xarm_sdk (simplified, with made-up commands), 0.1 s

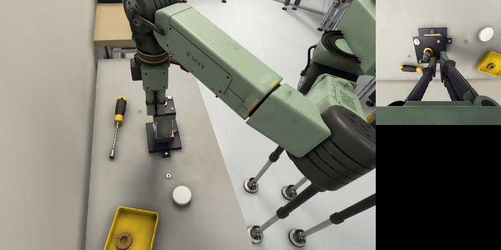R 666 131 165, 0 0 -100, -28 96 0, 8. Base. Camera 575 513 584, 1 -63 -78, -99 -11 8
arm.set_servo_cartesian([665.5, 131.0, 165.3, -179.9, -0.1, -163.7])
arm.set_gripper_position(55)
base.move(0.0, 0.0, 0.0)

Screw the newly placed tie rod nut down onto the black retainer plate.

arm.set_servo_cartesian([664.1, 131.3, 165.3, -179.9, -0.1, -191.7])
arm.set_gripper_position(46)
base.move(-0.1, 0.0, 0.0)
